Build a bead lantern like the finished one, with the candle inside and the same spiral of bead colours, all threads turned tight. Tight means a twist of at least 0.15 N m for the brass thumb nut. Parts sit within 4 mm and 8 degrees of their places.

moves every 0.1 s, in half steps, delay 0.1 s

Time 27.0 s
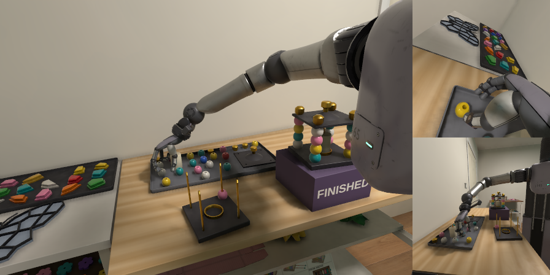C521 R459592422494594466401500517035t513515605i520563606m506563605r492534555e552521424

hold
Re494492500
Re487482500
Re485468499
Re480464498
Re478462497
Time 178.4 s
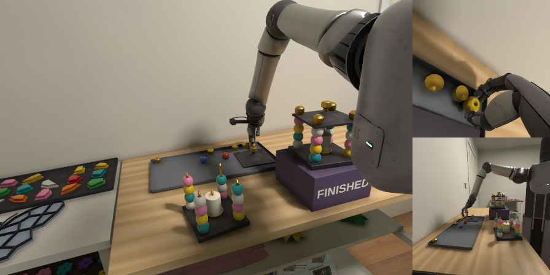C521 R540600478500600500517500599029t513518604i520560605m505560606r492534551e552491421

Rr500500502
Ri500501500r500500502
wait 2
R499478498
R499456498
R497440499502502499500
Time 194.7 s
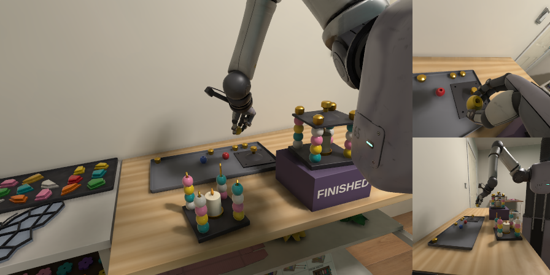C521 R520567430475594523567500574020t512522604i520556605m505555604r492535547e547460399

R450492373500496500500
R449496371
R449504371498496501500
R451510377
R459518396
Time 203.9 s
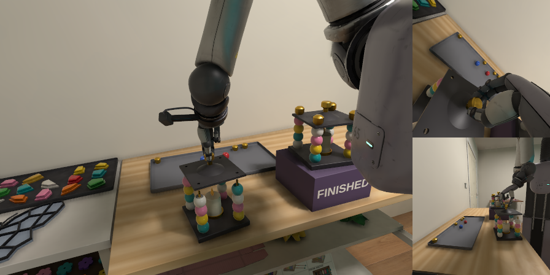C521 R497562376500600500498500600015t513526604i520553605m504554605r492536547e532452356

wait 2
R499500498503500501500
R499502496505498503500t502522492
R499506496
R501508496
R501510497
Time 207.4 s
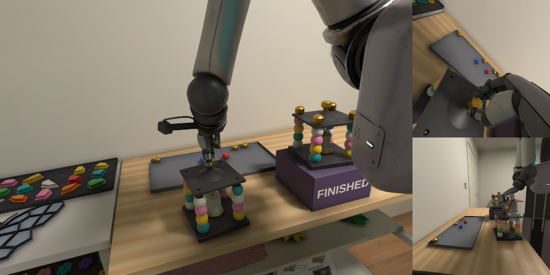C521 R497566376501600502500498600015t512526604i520553605m504554605r492536547e528455354

R500512500
R502512499t502524490
R502510499
hold
hold
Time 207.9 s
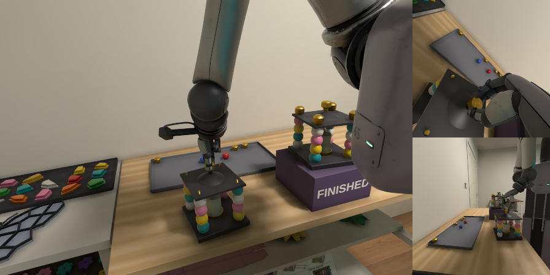C521 R496568376501600502500498600015t512526604i520553605m504554605r492536547e526456353

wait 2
Rt501512496i499493498m500493497
R499498498t501500500i500499500m500499500
R499500498t500499500i500502500m500502500
R500496500t500498500i500503500m500503500
R500478506t500497500i500504500m500504500
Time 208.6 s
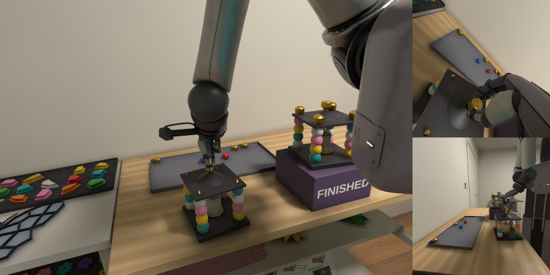C521 R496568376501600502500498600019t512523604i520554605m504555605r492536547e526456353

R501458523t500500499i500501500m500501500
R503454560501508502500t500494500i500505500m500505500r500499502e537472536
R505466597499516504500i500505500r500499504e528482546
R504484621501526508500m501504500r500499504e509496554
R503496630502536512500r500499505e496508558
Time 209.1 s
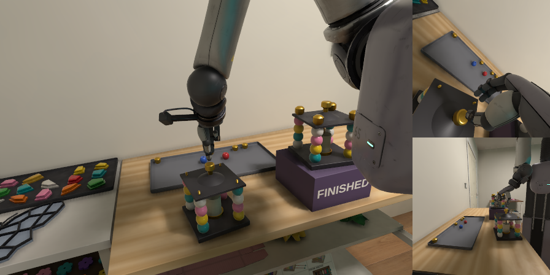C521 R497562386499600502505498600030t512518604i520561605m504561605r492535549e531452361

R504504625502542512500r500499505e487516557
R503508617504546513500r500499504
R504512608504546513500
R502514602506548513500r500500501
R503516598506548513500
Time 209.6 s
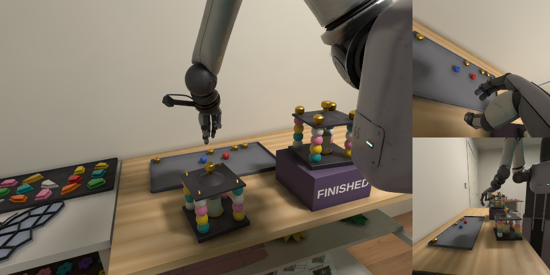C521 R497563411492600504534499594033t512516604i520562605m505562605r492534555e528457373

R504518596506548513500
R504518594508546512500
R503520592508546512500i500501500m500501500
R502524590510546511500e477548545
R503526592510546511500e475554546
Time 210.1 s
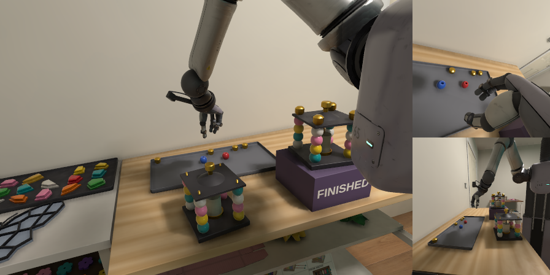C521 R497567429486598511561499579033t512516604i520562605m505562605r492534555e526463382

R501530592512546511500
R502534594511546509500
R503544598511546509500
R502554601511546509500
R502570601511542507500
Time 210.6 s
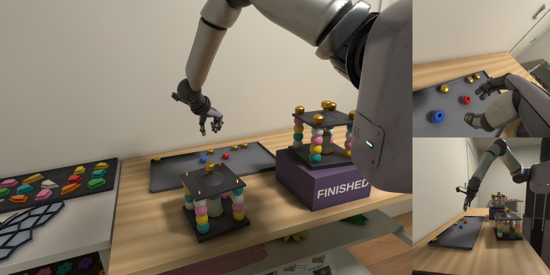C521 R498575452486596524585499553034t512516604i520563605m505563605r492534555e520479395

R502582594510536505500
R502584571508524504500
R504574545
R503548522
R503524508503502501500
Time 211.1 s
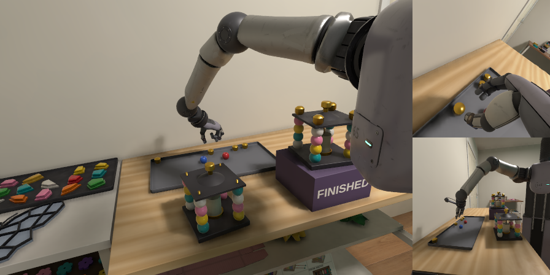C521 R498591468489594532594500535034t512516604i520563605m505563605r492534555e519501404

hold
hold
R501498497
hold
R500504500i500499500m500499500
R496516508500498500500
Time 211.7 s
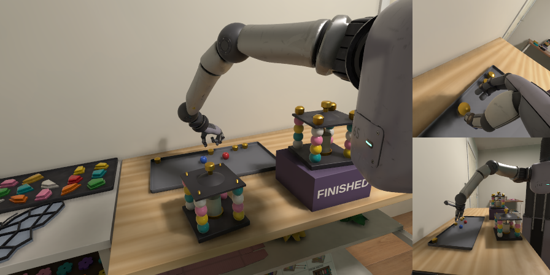C521 R498593468489594532594500534034t512516604i520563605m505563605r492534555e519503404

R496528512
R496536512
R498536507
R500532500
R501522497t501507500i500495500m500496500
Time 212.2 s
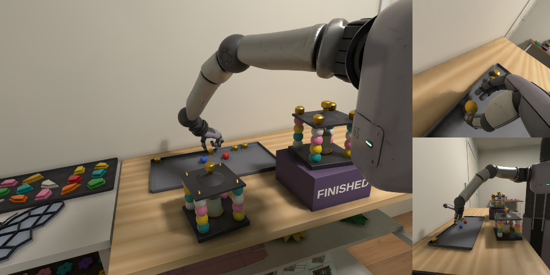C521 R497599471489594532594500535033t512516604i520562605m505562605r492534555e519511405

R501512497t501509500
Rt500504500i500495500m500495500
Rt500503500i500495500m500495500
Rt500497500
Rt500502500i500499500m500500499
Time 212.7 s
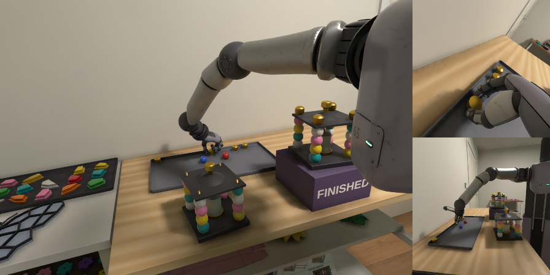C521 R497601470488594532594500535021t513522604i520556605m505556605r492534555e519513405

Rt501509498i499498499m500499499r500500498
Rt501515496i499496498m500496498
R501482497i499495498r500500497e495486497
R501456496i499493498m500493498e499458496
R503424482t501511497r500500498e497420491
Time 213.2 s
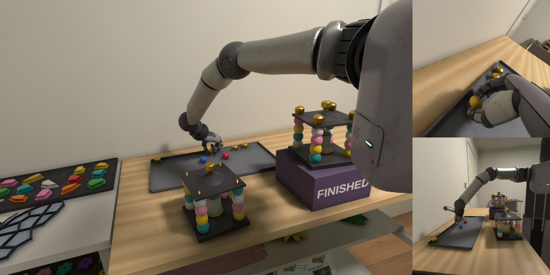C521 R497601471488594532594500535018t513525604i520556605m505556605r492534553e518511404

R506398462r500500498e501388485
R510388436r500500498e503366465
R515392411
R520408390r500500498
R523422379
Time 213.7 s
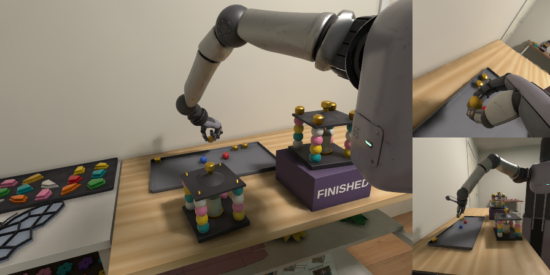C521 R498581460488594532594500535018t513524604i520555605m506555605r492534550e519485397

R524436370e509402425
R524448363r500501498e508416422
R523458360e507428418
R524466357e509438419
R524472357e511446418
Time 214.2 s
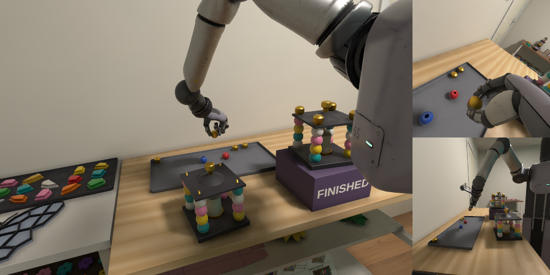C521 R502570434488594533594500535018t513524604i520555605m506555605r492535547e520468381

R524476355r500501500e512454420
R523482353e512460422
R523486353e513468424
R522490351e511474425
R522496351e511480431
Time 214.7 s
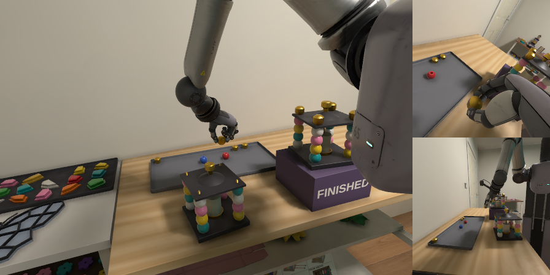C521 R507565405488594533594500535018t513524604i520555605m506555605r492536547e523460365

R522502351e508488453
R523508353e500498475
R521516367e489508487
R519524391e480518490
R512524422e477520495
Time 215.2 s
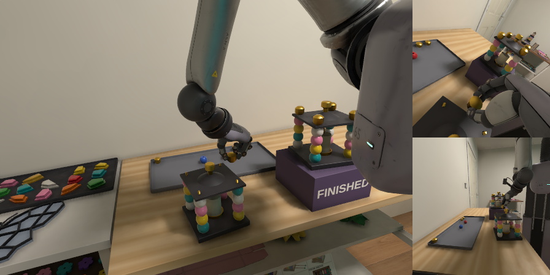C521 R511566377488594533594500535018t513524604i520555605m506555605r492536547e522459358

R506518454
hold
R502502493498500501500
R501500497
hold
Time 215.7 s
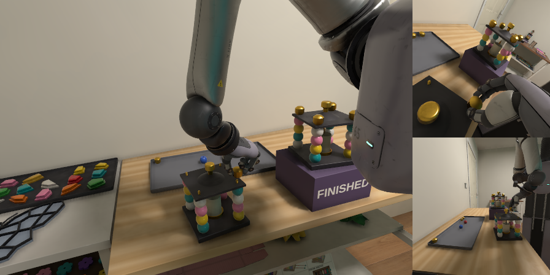C521 R512569369488594532594500535018t513524604i520555605m506555605r492536547e520461358

hold
Re495508542
Re491520581
Re489534613
Re490548621
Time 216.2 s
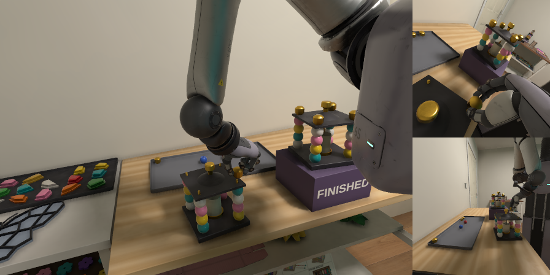C521 R513569369488594532594500535018t513524604i520555605m506555605r492536547e519464367

Re492560623
Re497572617
Re501582611
Re504590602
Re507598592
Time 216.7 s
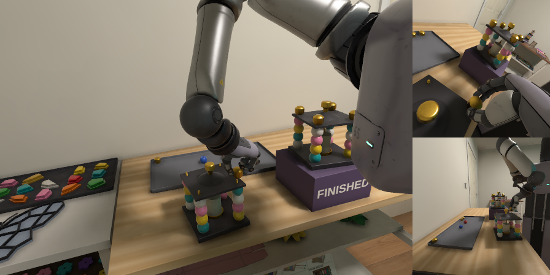C521 R512569369488594532594500535018t513524604i520555605m506555605r492536547e518474387

Re511602583
Ri500495499m499493497e513606571
Re513584553
hold
hold
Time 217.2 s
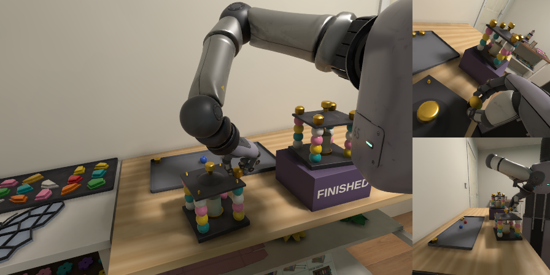C521 R512569369488594532594500535018t513525604i520555605m505555604r492536547e521496404

Rt500509498m500495499
Rt500507498i499496499m500496499
hold
hold
R499500498
R497502497
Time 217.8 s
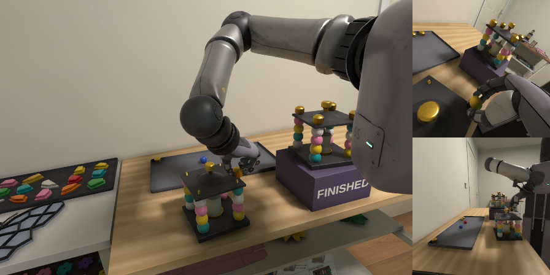C521 R512569369488594532594500535018t512524604i520555605m505555605r492536547e521497405

R497506497e492494490
R499508496e492488488
R499510498e495488491
R501512497e496492493
R501512497e497500497
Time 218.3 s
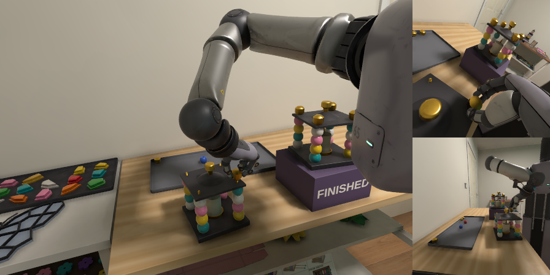C521 R512571369488594532594500535018t512524604i520555605m505555605r492536547e520495403

R501512497
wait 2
R501498497
Rt501509498
hold
Rt501510498i499495499
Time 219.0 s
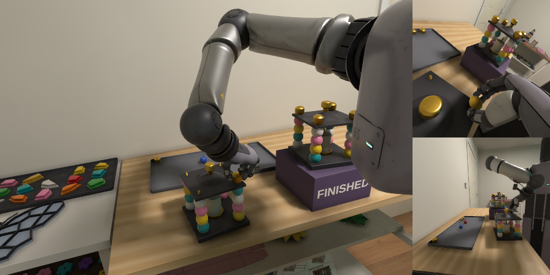C521 R512573369488594532594500535018t513524604i520555605m505554604r492536547e519496403

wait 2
R501500497500496500500t500507498i499496499
R501500497500492500500t500502500i500499500m500499500
R501500497500490500500t500499500i500501500m500501500
R501496497500488500500t500498500i500502500m500502500
R500482500500488500500t500497500i500504500m500504500
R500468500497486499500t500496500i500504500m500505500
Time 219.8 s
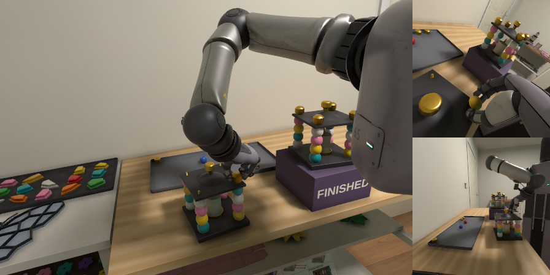C521 R512572369486594531591500541023t513521604i520557605m505557604r492536547e519495402

R500466500492478496500t500494500i500506500m500506501r500499504
R502476499489466493500i500504500
R503484501487458492500r500499505
R503490501486456490500m501501500r500499504e514476504
R500492500485454488500r500499504e513474502
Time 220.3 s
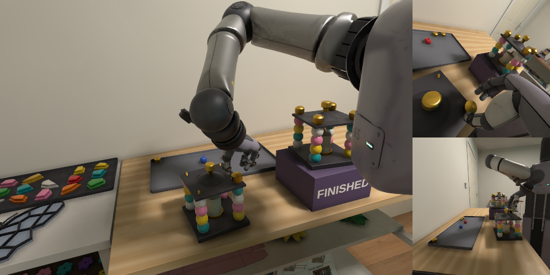C521 R512568369484596522582500558034t513516604i520563605m505562605r492535552e522492404

R500494500487454487500e514476504
R500494500487454485500
R498492501489454485500
R496492501489454485500
R494492500491454484500
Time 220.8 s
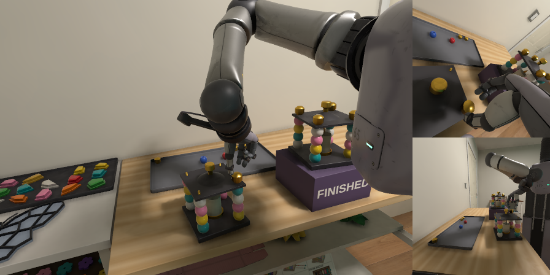C521 R512566369490599507556500583034t513516604i520563605m506563605r492534555e525488405

R491494499491454484500
R491494497492456484500
R497494499494464487500
R509492501497474491500
hold
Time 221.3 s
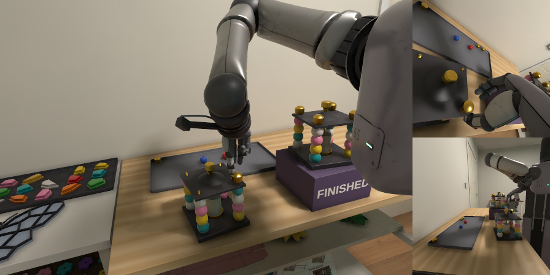C521 R511565369499600500531501595034t513516604i520563605m506563605r492534555e527487407

R509496501
R504498499
hold
hold
R499512498
R499526498
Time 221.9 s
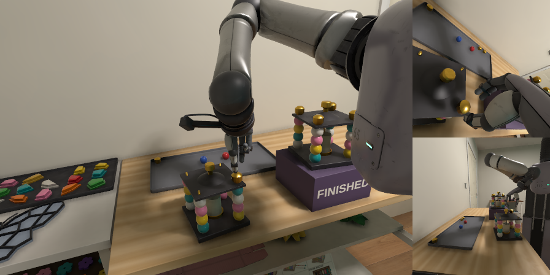C521 R512565370500600500528500596034t513516604i520563605m506563605r492534555e528487407

R499536498
R499538498
R501534497
R501528497t500504500i500495500m500496500
R501518497500502500500t500505500m500495500
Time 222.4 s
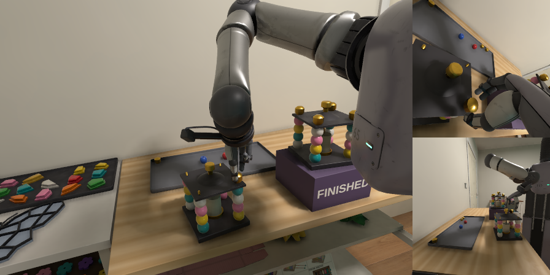C521 R512572370500600500528500596034t513516604i520563605m506563605r492534555e525490406

R499508498500504500500t500505500i500494500m500495500
R499502498500510500500t500504500i500494500m500495500
R501500497500516500500t500504500m500495500
R501500497502526499500t500504500e497512503
R501500497502542499500t500503499i499497499m500499499
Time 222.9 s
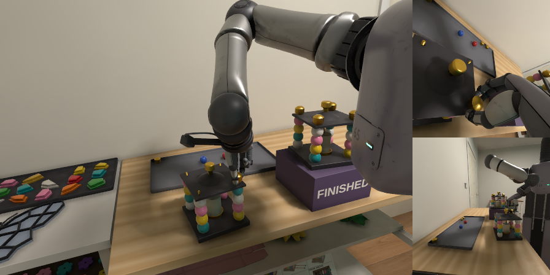C521 R512574370500600500534500594021t513521605i520555606m506555605r492534555e524492406

R499500498500574500500t501510497i499494498m500496498r500500499
R501500497500606500500t502517495i498491497m499493497r500500497
R502500499500630500500t503519494i498490497m499492497
R502500499500640500500t503519494i498489497m499492497
R502500499500644500500r500500498
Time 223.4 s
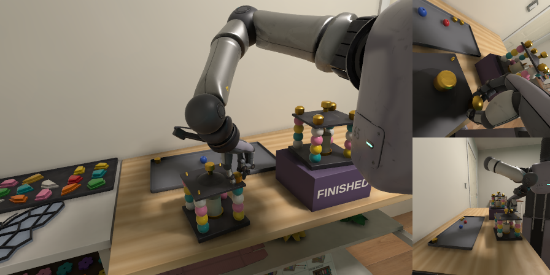C521 R512574370500600500583500556018t512523604i520553605m505553604r492534552e527495410

R502498499500644500500r500500498e563528549
R502498499500644500500r500500498
R502500499500644500500
R502500499500644500500t504520494r500500498
R502500499499646498500
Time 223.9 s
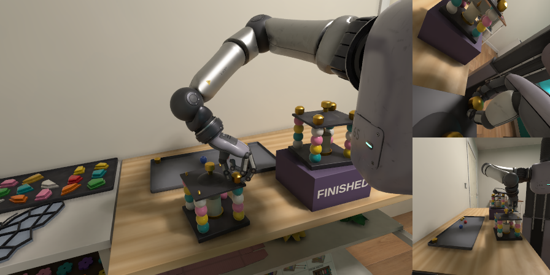C521 R512574370500600500591500459017t511523604i520553605m504553604r492534550e543500420

R502498499500646500500
R502500499500646500500t505518494r500501499
R504500499500644500500
R504500499498636501500t504512497i499493498m500495499
R503498497498590501500t501504499i500497499m500498499
